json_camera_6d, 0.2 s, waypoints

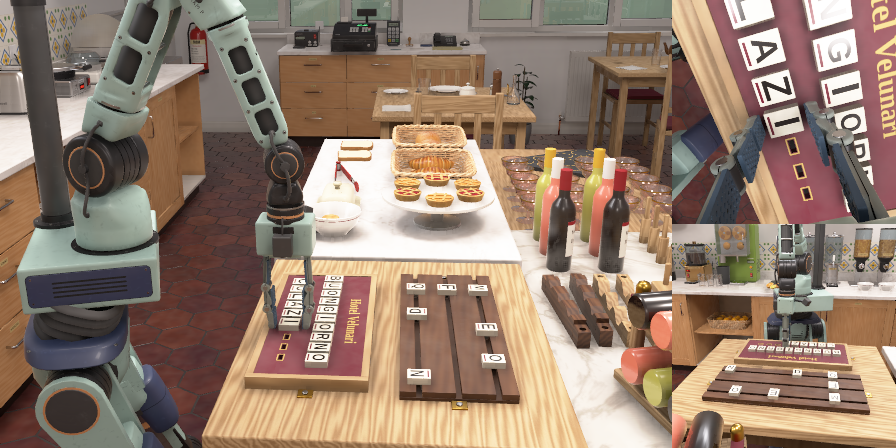R -82 161 1356, 1 95 32, 100 2 -9, 47. Base. Camera 629, -1 -95 -33
{"arm": {"position": [-0.082, 0.161, 1.356], "rotation": [0.089, -0.323, 0.942, 0.996, 0.015, -0.088], "gripper": 0.047}, "base": [0.000, 0.000, 0.000]}

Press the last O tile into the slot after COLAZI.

{"arm": {"position": [-0.082, 0.161, 1.356], "rotation": [0.088, -0.323, 0.942, 0.996, 0.015, -0.088], "gripper": 0.047}, "base": [0.000, 0.000, 0.000]}
